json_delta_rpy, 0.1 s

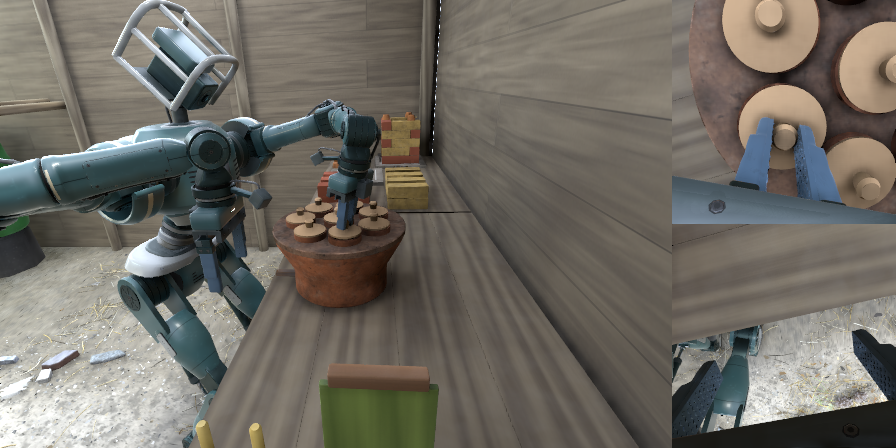R 380 -272 225, 0 0 -100, 33 -94 0, 110. L 485 -3 220, -20 4 -98, 17 99 0, 19. Base. Camera 800 -687 527, -41 83 -38, 90 43 -5

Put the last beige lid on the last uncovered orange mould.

{"left": {"position": {"x": 0.1, "y": 0.2, "z": -0.9}, "grip": 0.31}}
